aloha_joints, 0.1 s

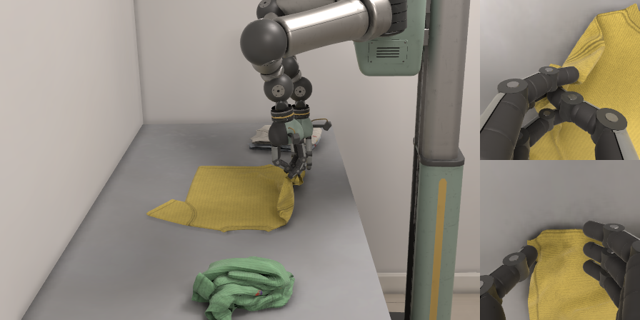R joints 80 27 -126 127 -59 -30 88, 281 -124 43, -1 2 -100, -10 99 2, 47, tips 0 -33 145, 23 31 147, 0 32 147, -23 32 147. L joints 86 46 -113 135 -72 -12 14, 294 190 127, -14 -2 -99, 94 31 -14, 0, tips 0 -3 140, 23 8 141, 0 -16 149, -23 8 140. Torso joints 836. Base. Camera 200 1886 763, 13 -93 -33, -99 -13 -3
[1.499, 0.796, -1.975, 2.351, -1.260, -0.216, 0.250, 0.00, 0.000, -0.003, 0.140, 0.023, 0.008, 0.141, 0.000, -0.016, 0.149, -0.023, 0.008, 0.140, 1.396, 0.464, -2.195, 2.211, -1.036, -0.521, 1.540, 0.37, 0.000, -0.033, 0.145, 0.023, 0.031, 0.147, 0.000, 0.032, 0.147, -0.023, 0.032, 0.147, 0.836, 0.000, 0.000, 0.000]

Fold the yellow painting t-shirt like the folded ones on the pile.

[1.500, 0.795, -1.975, 2.351, -1.260, -0.216, 0.251, 0.00, 0.000, -0.016, 0.130, 0.023, 0.008, 0.141, 0.000, 0.009, 0.139, -0.023, 0.007, 0.140, 1.424, 0.467, -2.187, 2.244, -1.056, -0.503, 1.571, 0.39, 0.000, -0.034, 0.145, 0.023, 0.032, 0.147, 0.000, 0.032, 0.147, -0.023, 0.033, 0.147, 0.836, 0.000, 0.000, 0.000]
